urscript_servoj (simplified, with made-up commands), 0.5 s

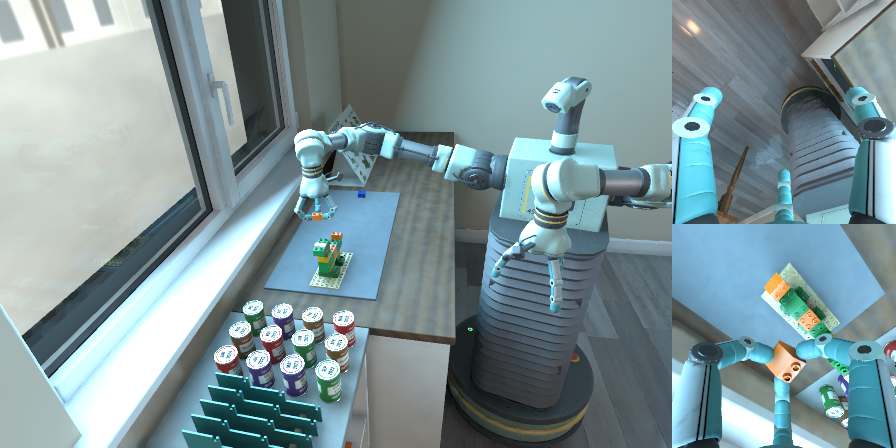R joints -19 104 29 73 -127 130 97, 359 -647 192, -2 0 -100, 90 43 -2, 30, tips 0 -21 130, 22 10 132, -22 10 132. L joints 118 6 -98 72 -100 115 -63, 510 -16 241, 0 0 -100, 0 -100 0, 142, tips 0 82 147, 71 -41 147, -71 -41 147. Torso joints 232. Base. Camera 1325 -52 841, -75 -41 -51, -44 89 -7
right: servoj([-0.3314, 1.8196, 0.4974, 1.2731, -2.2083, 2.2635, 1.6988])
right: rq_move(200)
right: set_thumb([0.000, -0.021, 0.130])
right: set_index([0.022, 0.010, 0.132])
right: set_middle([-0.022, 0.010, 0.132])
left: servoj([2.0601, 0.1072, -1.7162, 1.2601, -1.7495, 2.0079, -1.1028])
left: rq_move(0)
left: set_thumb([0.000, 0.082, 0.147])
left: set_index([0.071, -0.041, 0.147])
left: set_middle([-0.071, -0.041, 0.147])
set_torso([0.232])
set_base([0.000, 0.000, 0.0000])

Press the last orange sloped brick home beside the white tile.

right: servoj([-0.6807, 1.9651, 0.7054, 1.2459, -1.9515, 2.0397, 2.1937])
right: rq_move(227)
right: set_thumb([0.000, -0.018, 0.129])
right: set_index([0.009, 0.008, 0.125])
right: set_middle([-0.009, 0.008, 0.125])
left: servoj([2.0609, 0.1069, -1.7146, 1.2638, -1.7494, 2.0076, -1.0984])
set_base([0.000, 0.000, 0.0003])
